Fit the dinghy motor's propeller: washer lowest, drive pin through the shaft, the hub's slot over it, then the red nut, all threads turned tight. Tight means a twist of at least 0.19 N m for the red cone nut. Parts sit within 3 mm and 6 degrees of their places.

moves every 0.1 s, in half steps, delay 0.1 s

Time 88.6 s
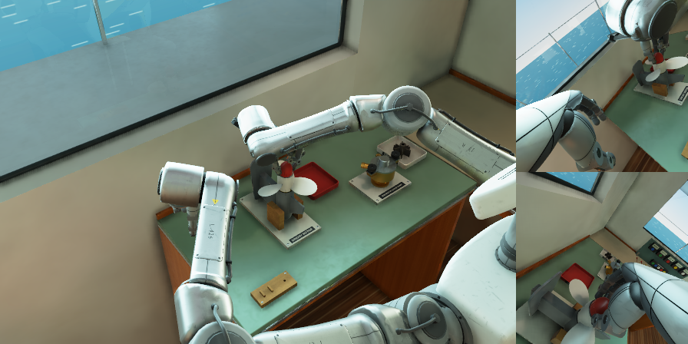C541 R517723514500600500579500561026t515530634i526570635m507574635r489546560e584659486 L461701448500600500527500404059t512487634i526411636m507411636r489456571e485660337

Rt503526491
Rt503526491
Rt501514497i499495499m500492498
Rt500499500i500499500m500499500
Ri500501500m500501500
hold
Rt500500499i500501500m500501500
Ri500501500m500501500
Rt499496500i500506500m500505500r500500501
Rt499494500i499509499m500507499r500498505
Ri499508500m500504500r500497507
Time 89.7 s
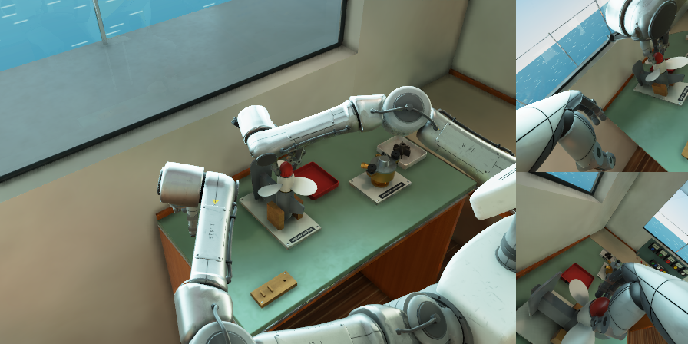C541 R517723514500600500579500561035t514525634i527575635m507579636r489546560e584659487 L461701448500600500527500404059t512487634i526411636m507411636r489456571e485660337

Rt500498500i499503500m500501500r500497507
R504494499t500498500i500503500m500501500r500499506
R505488497t499495500i500505500m500505500r500500504e495498488
R507472496t499492500i500508500m500508500e494484477
R507452498m500506500e495482476
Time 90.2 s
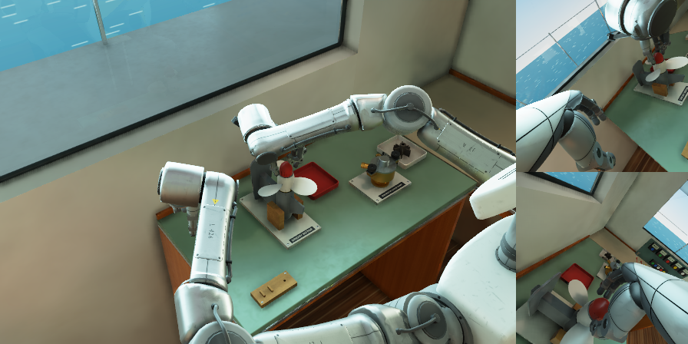C541 R517721514500600500580500561049t513519634i526583635m507584635r489543570e584658486 L461701448500600500527500404059t512487634i526411636m507411636r489456571e485660337

R504432499r500500501e494484477
R504422499e494488477
R504428499
R504448499
R504470499
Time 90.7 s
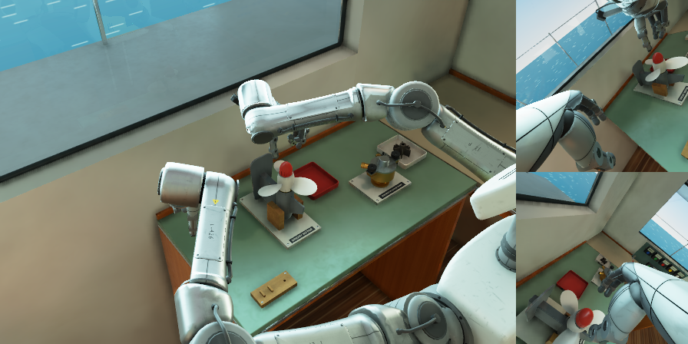C541 R517704514500600500580500561059t513514634i526588635m507589635r489543571e585651480 L461701448500600500527500404059t512487634i526411636m507411636r489456571e485660337

R504486499
R504496499
hold
hold
hold
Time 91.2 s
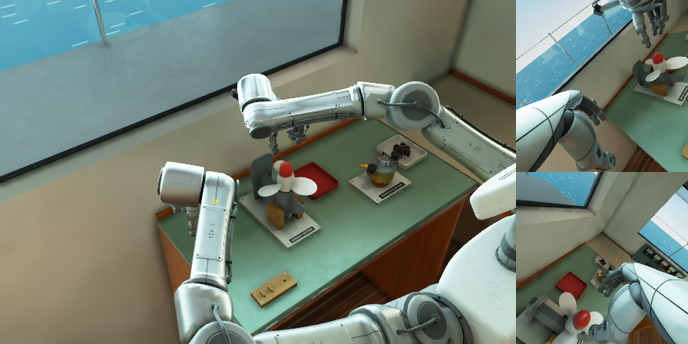C541 R517701514500600500580500561059t513514634i526588635m507589635r489543571e584651479 L461701448500600500527500404059t512487634i526411636m507411636r489456571e485660337

hold
hold
hold
hold
hold
